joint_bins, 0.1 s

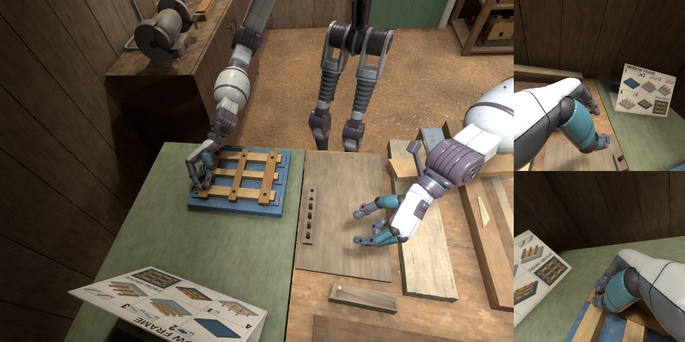R joints 32 26 -35 79 -10 -34 125, 826 -206 73, 62 55 -55, 61 -79 -9, 0, tips 22 44 153, 25 71 155, 9 56 79. L joints 56 61 -65 88 62 -17 72, 783 348 221, 28 -68 -68, -92 -39 2, 28, tips 22 -24 153, 22 -92 155, 9 -55 93. Torso joints 552. Camera 1134 376 892, -44 -42 -79, -55 82 -13

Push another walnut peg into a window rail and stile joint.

128 128 128 128 128 128 128 0 128 128 128 128 128 128 128 128 128 128 128 128 128 128 128 128 61 128 128 128 128 128 128 128 128 128 128
